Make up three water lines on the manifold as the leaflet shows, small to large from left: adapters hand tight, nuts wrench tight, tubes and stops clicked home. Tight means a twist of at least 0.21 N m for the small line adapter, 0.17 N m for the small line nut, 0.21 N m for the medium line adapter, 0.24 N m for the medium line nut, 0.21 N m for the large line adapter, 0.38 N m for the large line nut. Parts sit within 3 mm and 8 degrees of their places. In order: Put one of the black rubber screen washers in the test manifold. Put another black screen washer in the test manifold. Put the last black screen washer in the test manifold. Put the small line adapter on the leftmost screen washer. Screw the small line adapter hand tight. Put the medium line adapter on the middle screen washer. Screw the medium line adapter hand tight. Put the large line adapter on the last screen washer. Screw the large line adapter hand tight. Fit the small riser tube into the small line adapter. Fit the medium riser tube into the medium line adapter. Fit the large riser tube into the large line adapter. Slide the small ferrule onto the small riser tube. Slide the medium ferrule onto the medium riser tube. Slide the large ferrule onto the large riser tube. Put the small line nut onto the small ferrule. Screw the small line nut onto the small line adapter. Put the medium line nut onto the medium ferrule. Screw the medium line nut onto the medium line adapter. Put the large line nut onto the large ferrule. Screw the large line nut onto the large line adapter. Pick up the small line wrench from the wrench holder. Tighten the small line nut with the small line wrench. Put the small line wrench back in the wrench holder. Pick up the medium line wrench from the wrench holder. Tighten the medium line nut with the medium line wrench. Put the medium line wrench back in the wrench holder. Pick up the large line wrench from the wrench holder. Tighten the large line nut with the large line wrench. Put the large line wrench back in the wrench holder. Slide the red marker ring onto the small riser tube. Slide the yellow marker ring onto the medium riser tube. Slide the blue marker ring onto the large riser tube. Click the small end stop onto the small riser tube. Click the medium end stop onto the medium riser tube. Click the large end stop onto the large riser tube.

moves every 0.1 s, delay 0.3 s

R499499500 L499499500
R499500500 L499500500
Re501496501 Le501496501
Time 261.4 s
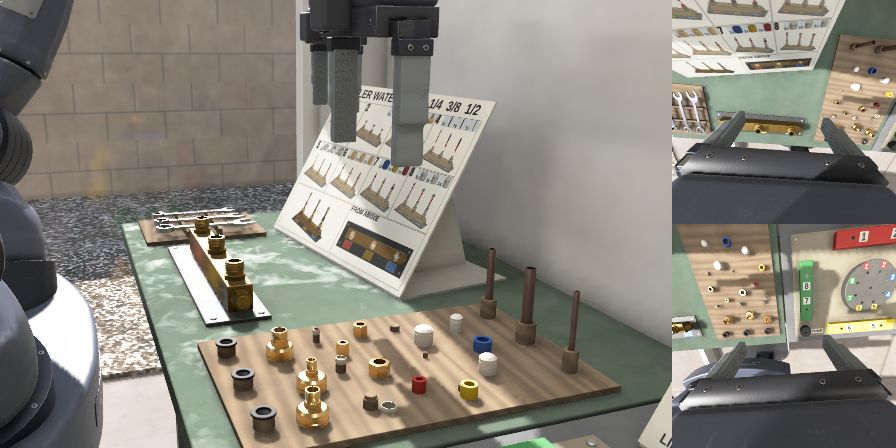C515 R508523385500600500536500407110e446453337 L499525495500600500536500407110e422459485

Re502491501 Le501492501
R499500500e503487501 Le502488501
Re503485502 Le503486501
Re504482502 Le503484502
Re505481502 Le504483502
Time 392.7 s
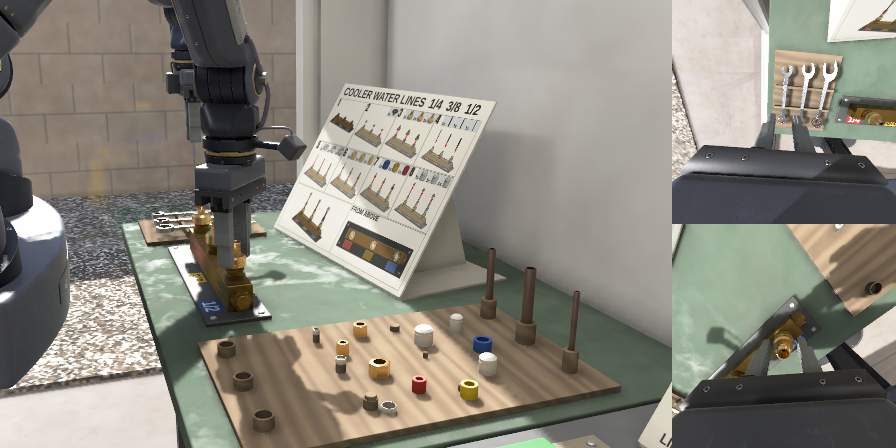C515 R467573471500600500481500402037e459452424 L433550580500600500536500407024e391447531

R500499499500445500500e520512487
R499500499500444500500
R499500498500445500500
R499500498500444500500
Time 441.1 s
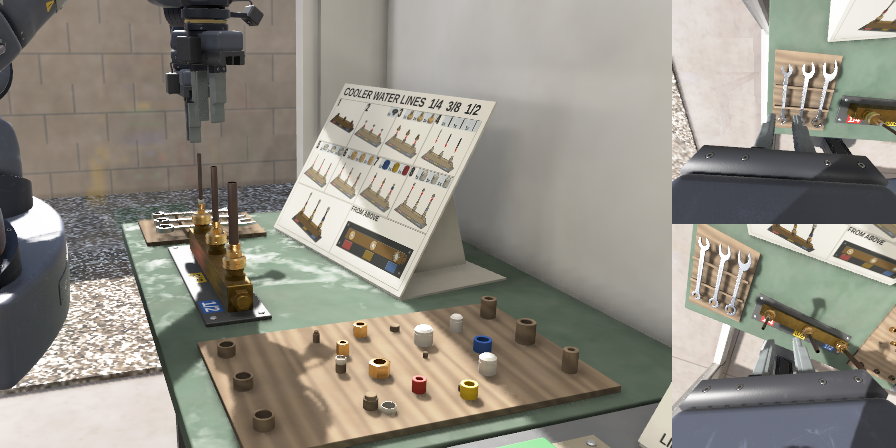C515 R454532518500600500577500437025e449460442 L433550580500600499536500407024e391447530

R532517457
R533517456500501500500
R534517457500502500500
R534517457500502500500
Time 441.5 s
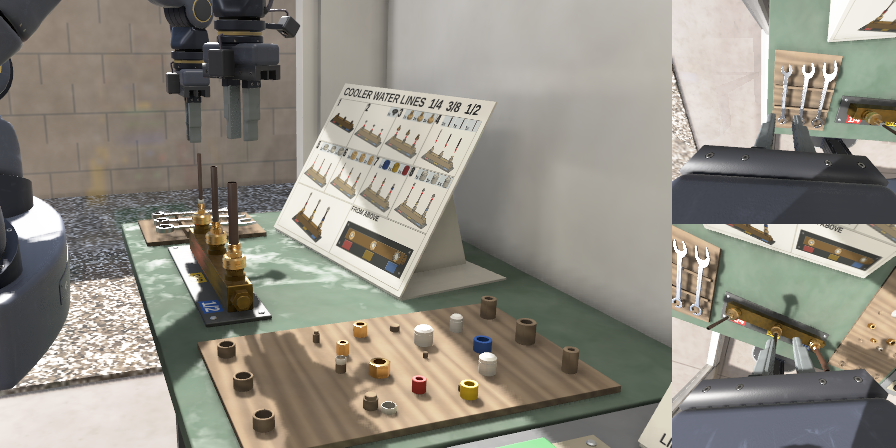C515 R468538500500600500576500435025e458455428 L433550580500600499536500407024e391447530

R533517457500502500500
R533517457
R533517457500501500500
R532518456500502500500
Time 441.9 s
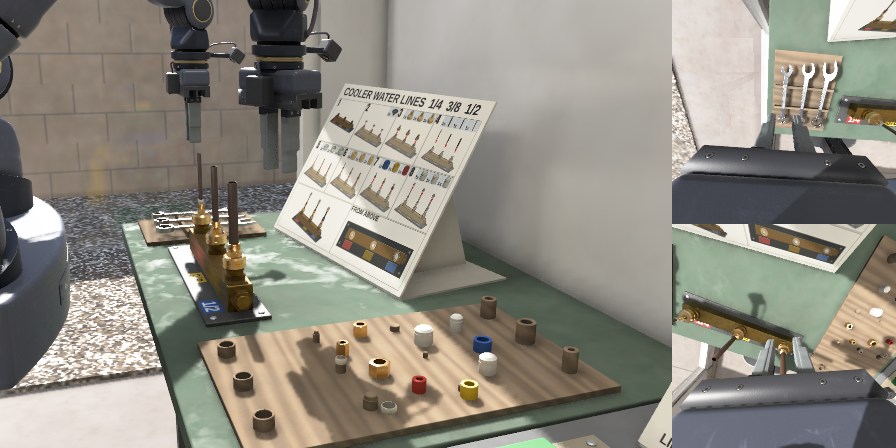C515 R483546482500600500574500433025e465453415 L433550580500600499536500407024e391447530

R529519454
R524520453500502500500
R516522452500502500500
R509524450e506503474
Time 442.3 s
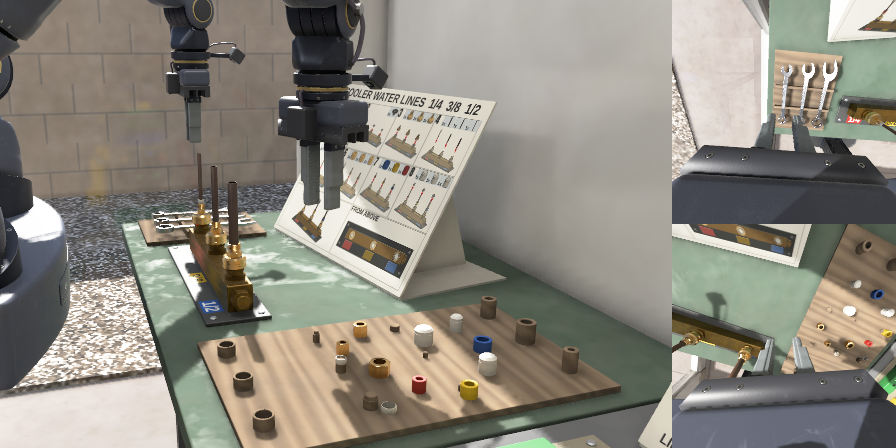C515 R498554463500600500572500431025e470453404 L433550580500600499536500407024e391447530

R502526449500502499500e505503474
R498527449
R495527452500502500500
R494527457
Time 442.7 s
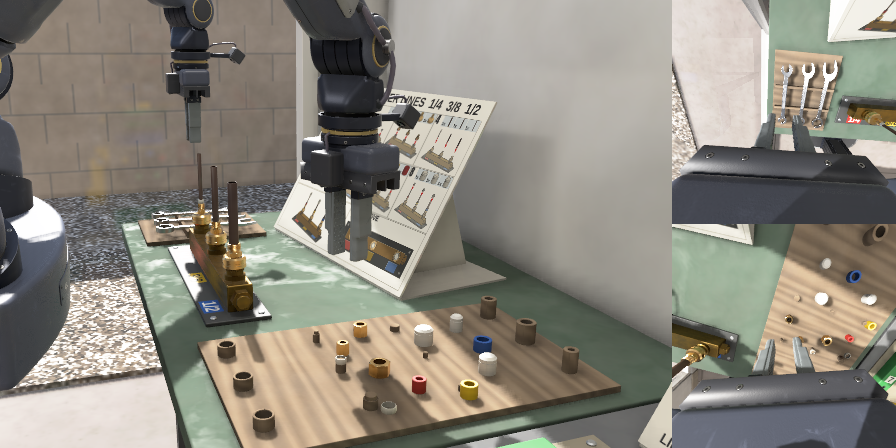C515 R504564443500600500571500430025e474455393 L433550580500600499536500407024e391447530

R496525470
R498520485
R499511496
hold
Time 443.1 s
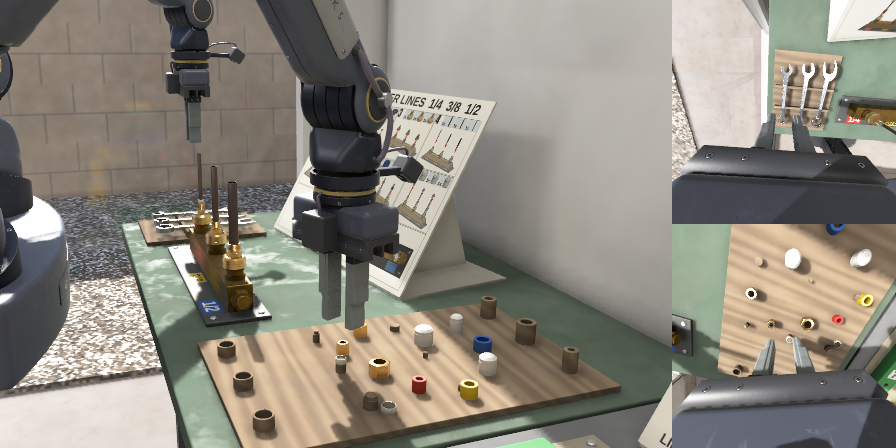C515 R503576424500600500569500428025e475456384 L433549580500600500536500407024e391447531

R499499499
R499499499
R499500499
R500503500
